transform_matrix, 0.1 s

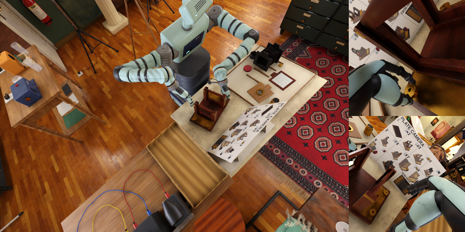R 458 -342 254, 0 0 -100, 99 17 0, 81, tips 13 -10 103, 18 89 104, 3 90 105. L 537 -84 43, 0 0 -100, -97 24 0, 3, tips 1 -30 104, 23 -53 105, 6 -38 58. Base. Camera 867 -563 1037, -43 12 -89, 63 75 -20
right matrix: -0.172 0.985 0.001 0.458 0.985 0.172 0.000 -0.342 0.000 0.001 -1.000 0.254; gripper: 0.081; thumb: 0.013 -0.010 0.103; index: 0.018 0.089 0.104; middle: 0.003 0.090 0.105
left matrix: -0.241 -0.971 -0.001 0.537 -0.971 0.241 -0.002 -0.084 0.002 0.000 -1.000 0.043; gripper: 0.003; thumb: 0.001 -0.030 0.104; index: 0.023 -0.053 0.105; middle: 0.006 -0.038 0.058
base: 0.000 0.000 0.000

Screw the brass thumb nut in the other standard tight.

right matrix: -0.172 0.985 0.001 0.458 0.985 0.172 0.001 -0.342 0.000 0.001 -1.000 0.254
left matrix: -0.241 -0.970 -0.001 0.537 -0.970 0.241 -0.001 -0.084 0.002 0.001 -1.000 0.043; thumb: -0.003 -0.030 0.104; index: 0.027 -0.053 0.105; middle: 0.005 -0.038 0.058
